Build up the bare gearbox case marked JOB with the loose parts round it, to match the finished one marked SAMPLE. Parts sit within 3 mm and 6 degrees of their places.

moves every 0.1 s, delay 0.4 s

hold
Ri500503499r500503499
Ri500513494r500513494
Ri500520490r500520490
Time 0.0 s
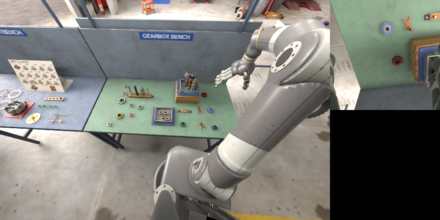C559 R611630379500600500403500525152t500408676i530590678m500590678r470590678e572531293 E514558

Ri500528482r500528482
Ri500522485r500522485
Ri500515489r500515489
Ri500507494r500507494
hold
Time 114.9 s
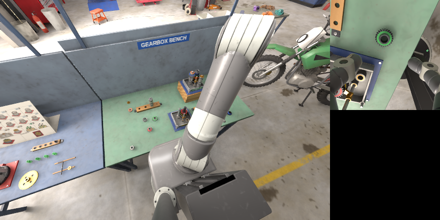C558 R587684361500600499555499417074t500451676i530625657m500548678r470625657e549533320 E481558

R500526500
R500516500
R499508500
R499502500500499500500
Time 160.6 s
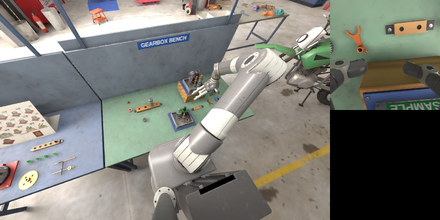C558 R599691408499600499404499473051t500462660i530625657m500536663r470624657e586564330 E481558

R505508504
R501501501501499499500
R500499500
hold
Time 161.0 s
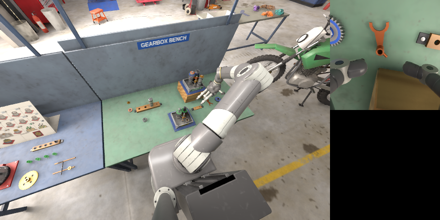C558 R608704414499600499414499450051t500462660i530625657m500536663r470624657e592578335 E481558

R500501500t500504497m500496497
R500506500t500505497m500495497
R499512500t500504498
R499516501500499500500m500497499
R500518501t500501500m500495500
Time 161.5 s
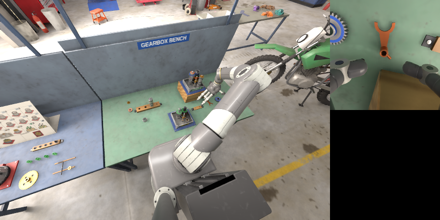C558 R609704415500600500414500449051t500462660i530625657m500536663r470624657e592578335 E481558

R501519500t500501500m500495500
R500518499t500507500m500495500
R499516500t500506500m500495500
R499513500m500495500
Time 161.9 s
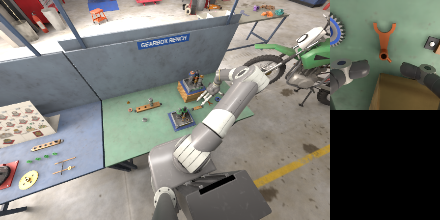C558 R609710415500600500415500448042t500466658i530625657m500531660r470624657e592583337 E481558

R500510500t500503500m500495500
R501507500t500503500m500495500
R500504500t500503500m500495500
Rt500504500m500495500
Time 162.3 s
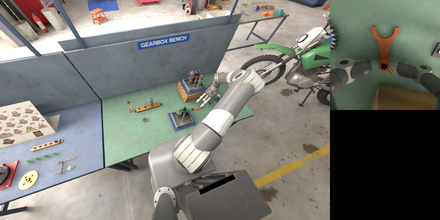C558 R609717415500600500415500448031t500471658i530625657m500525660r470624657e593588339 E481558

Rt500504500m500495500
Rt500504500m500495500
Rt500504500m500495500
Rt500504500m500495500
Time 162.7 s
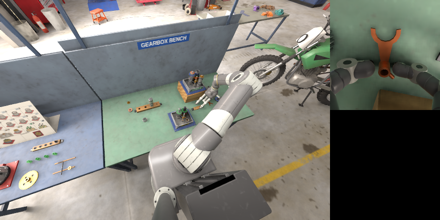C558 R609720415499600499415499448022t500474658i530627655m500519660r470624657e593589340 E481558

R499501500501500499500t500500499m500499499
Rt500503497i500496504m500494496r500497503
Rt500507495i500493506m500488492r500493506
Rt500510495m500485491r500493506
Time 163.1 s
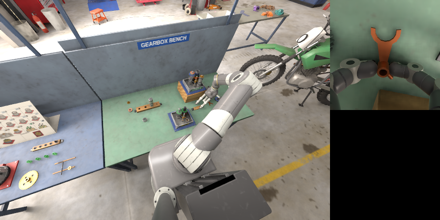C558 R609719415499600499415499448013t500478659i530627655m500514661r470624657e593589340 E481558

Rt500509496i500492507r500492506
R500496500t500510496m500485493r500492506
R500488500r500492506
R498475498501503499500i500493506r500492505
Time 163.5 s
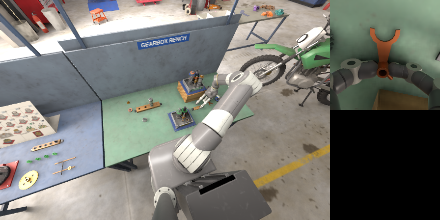C558 R609719415499600499415499448011t500479657i530626656m500513659r470619662e593589340 E481558

R495462495501507499500i500492506m500485492r500492505
R488454490500514499500i500492506m500485491r500492505e493460485
R482453485499521500500i500492506r500492505
R478454482499526501500i500492505
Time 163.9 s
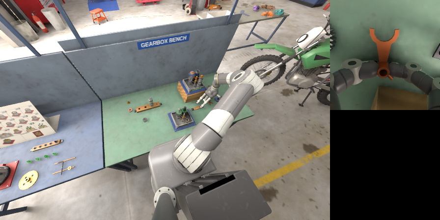C558 R608714414500600500414500449010t500480657i530619662m500513660r470610668e592584338 E481558

R475456480499530501500i500492505
R472461477499533501500
R470468475499536501500i500493504
R469476475499537502500
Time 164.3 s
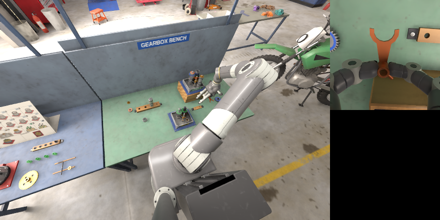C558 R601694409500600501403500477010t500480657i530610669m500513660r470601674e587565331 E481558

R469483474498537502500
R469490474498537502500i500497501
R469495475499537501500
R469499475499536501500t500509496i500497501m500484491
